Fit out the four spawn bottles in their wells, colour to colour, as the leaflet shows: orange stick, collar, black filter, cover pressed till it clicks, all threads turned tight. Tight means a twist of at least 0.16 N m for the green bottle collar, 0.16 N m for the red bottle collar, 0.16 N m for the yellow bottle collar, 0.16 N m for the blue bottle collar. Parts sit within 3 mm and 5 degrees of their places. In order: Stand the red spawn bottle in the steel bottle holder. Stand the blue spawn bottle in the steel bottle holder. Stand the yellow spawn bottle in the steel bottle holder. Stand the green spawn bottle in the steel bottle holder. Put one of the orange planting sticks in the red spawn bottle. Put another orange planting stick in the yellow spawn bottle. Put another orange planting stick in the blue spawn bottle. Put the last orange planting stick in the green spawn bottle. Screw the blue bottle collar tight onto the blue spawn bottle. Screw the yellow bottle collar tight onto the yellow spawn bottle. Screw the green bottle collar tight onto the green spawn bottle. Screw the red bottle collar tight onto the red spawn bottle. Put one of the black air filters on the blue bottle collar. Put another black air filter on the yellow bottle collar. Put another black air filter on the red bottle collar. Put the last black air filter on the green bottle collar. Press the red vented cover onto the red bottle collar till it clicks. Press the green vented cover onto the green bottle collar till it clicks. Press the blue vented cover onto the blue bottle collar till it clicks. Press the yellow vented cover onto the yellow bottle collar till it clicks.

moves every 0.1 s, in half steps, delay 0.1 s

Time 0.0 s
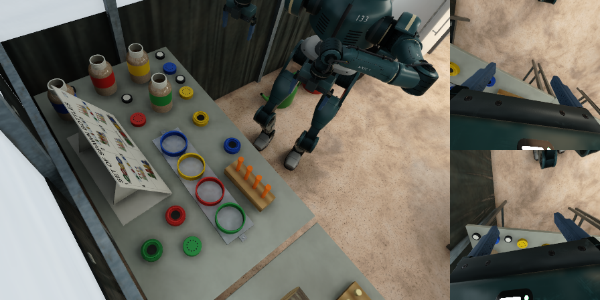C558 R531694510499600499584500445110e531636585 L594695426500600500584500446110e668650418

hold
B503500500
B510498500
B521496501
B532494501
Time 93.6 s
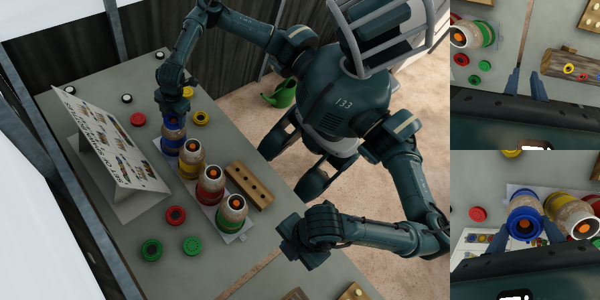C558 R477709402499600499576500435065e500650473 L560682289500600500561500421023e631650294

R502512501502616500500e501494498
R502512501502616500500e501492496
R504512501502616500500e501494498
R504512501502616500500e501494498
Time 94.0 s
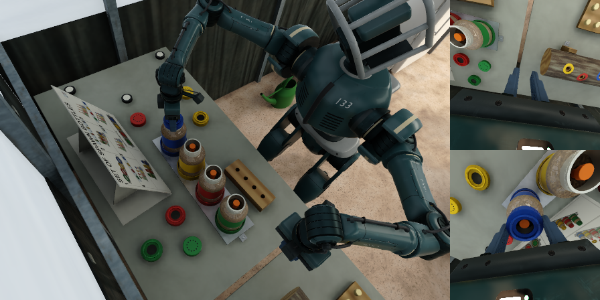C558 R477709403499600499499499400065e501649473 L560682289500600500561500421023e631650294

R504512501502614500500e501492496
R504512501502614500500e501492496
R502512501501616498500e501492496
R502512501501614498500e501494496
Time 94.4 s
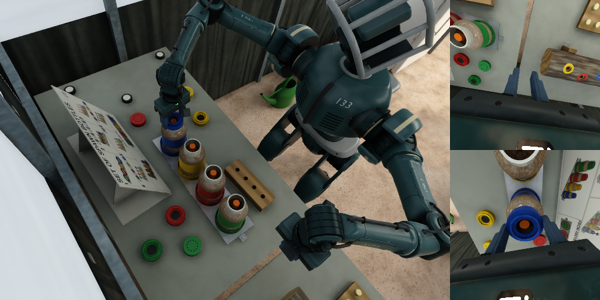C558 R477709403499600499417499444065e502646473 L560682289500600500561500421023e631650294

R504512501502602500500e501494496
R504512501502584500511e501494494
R502512500501550498500
R502510500501518498500
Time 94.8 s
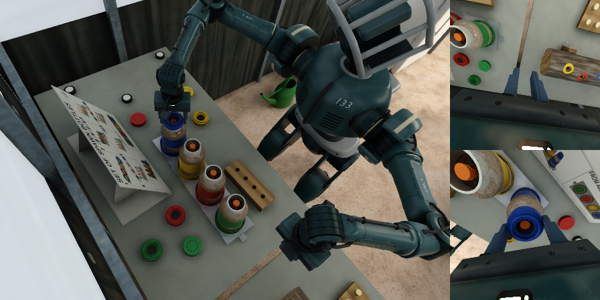C558 R477710403500600500400500498071e502644473 L560682289500600500561500421023e631650294

hold
R500498502500496500500
R500496500500466500500
R500492500500432500500
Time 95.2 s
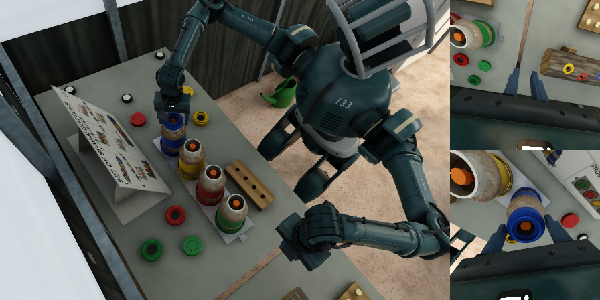C558 R477710403500600500400500497076e502645472 L560682289500600500561500421023e631650294

R500494500500408500500
R500498500500394498500e499508502
R500500500500386498500
R500500500500386498500e498508500
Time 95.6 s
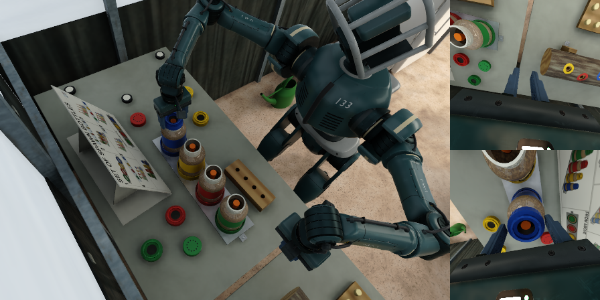C558 R477709403500600500435500424076e501647473 L560682289500600500561500421023e631650294

R500500500500388498500
R500500500500386500500e498506500
R500500500498386500500
R500500500500386498500
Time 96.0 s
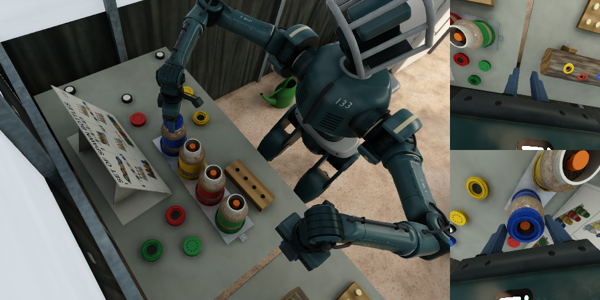C558 R477709403500600500504500400076e501648473 L560682289500600500561500421023e631650294

R500500500500386498500e498508499
R500500498500386498500
R500500500500386500500
R498502500500388500500e500502500
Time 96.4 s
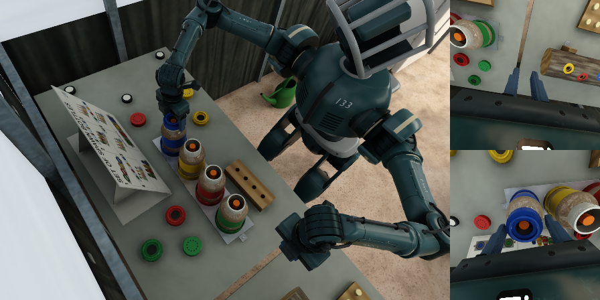C558 R477709403500600500578500438076e500650473 L560682289500600500561500421023e631650294

R500500500500388498500
R500498500500386498500
R500500500500386498500
R500502500500386500500e500502500
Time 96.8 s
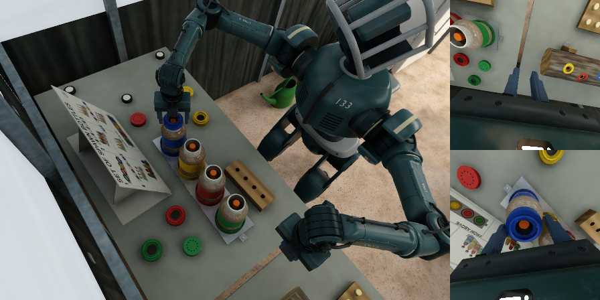C558 R477709403500600500596500528076e500653474 L560682289500600500561500421023e631650294

R500502500500386500500
R500498500500386498500
R500500500500388498500e499508502
R500500500498386499500
